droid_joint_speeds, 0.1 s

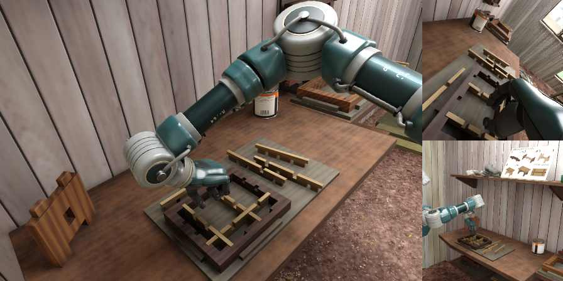R joints 108 21 -122 93 -84 105 -13, 513 -138 90, 0 -7 -100, -20 -98 7, 20, tips 15 29 125, 24 64 125, 6 64 125, -10 40 66, -22 40 60. Torso joints 554. Base. Camera 203 200 544, 54 -64 -55, -80 -60 -9

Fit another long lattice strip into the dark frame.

[0.30, 0.50, -0.30, 0.50, -0.15, -0.15, -0.12, 0.80, 0.000, 0.000, 0.000, 0.000, 0.000, 0.000, 0.000, 0.000, 0.000, 0.000, 0.000, 0.000, 0.000, 0.000, 0.000, -0.004, 0.000, 0.000, 0.00]
